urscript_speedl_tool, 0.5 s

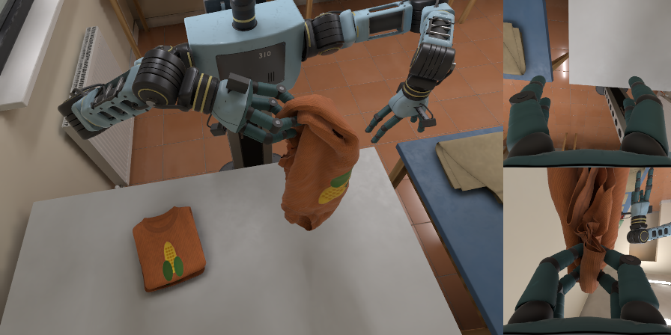R 44 384 329, 93 35 -12, 13 0 99, 4, tips 19 -7 132, 19 12 132, -19 9 132, -19 -9 132. L 350 656 523, 0 100 0, -97 0 -23, 112, tips 19 66 131, 19 -66 131, -19 -66 131, -19 66 131. Base. Camera 1753, -5 84 53, 100 6 0

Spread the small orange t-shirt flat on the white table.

speedl(in_tool([0.001, 0.002, -0.006, 0.01, -0.01, 0.35]), a=5) # right
rq_move(255) # right
set_thumb([0.000, 0.000, 0.000]) # right
set_index([0.000, 0.000, 0.000]) # right
set_middle([0.000, 0.000, 0.000]) # right
set_ring([0.000, 0.000, 0.000]) # right
speedl(in_tool([-0.001, 0.007, -0.009, -0.09, 0.16, 0.10]), a=5) # left
rq_move(67) # left
set_thumb([0.000, -0.038, 0.001]) # left
set_index([0.000, 0.036, 0.001]) # left
set_middle([0.000, 0.036, 0.001]) # left
set_ring([0.000, -0.036, 0.001]) # left
set_base([0.000, 0.000, 0.000])
